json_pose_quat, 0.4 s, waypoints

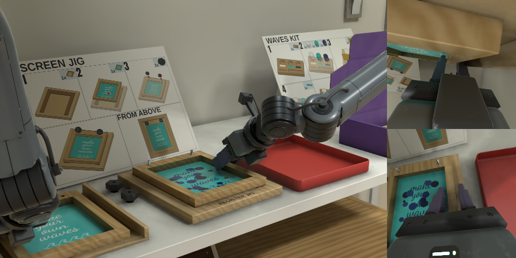R 450 25 44, 75 13 -65, 17 -98 0, 34. L 364 521 26, 79 11 -60, -13 99 0, 30. Base. Camera -548 622 450, 85 -44 -27, -46 -89 -1
{"right": {"position": [0.450, 0.025, 0.044], "rotation": [0.035, -0.904, -0.079, -0.419], "gripper": 0.034}, "left": {"position": [0.364, 0.521, 0.026], "rotation": [0.445, -0.059, 0.893, 0.030], "gripper": 0.030}, "base": [0.000, 0.000, 0.000]}

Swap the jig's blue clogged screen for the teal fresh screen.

{"right": {"position": [0.450, 0.024, 0.045], "rotation": [0.039, -0.903, -0.078, -0.421], "gripper": 0.000}, "left": {"position": [0.364, 0.521, 0.027], "gripper": 0.000}, "base": [0.001, 0.000, -0.001]}
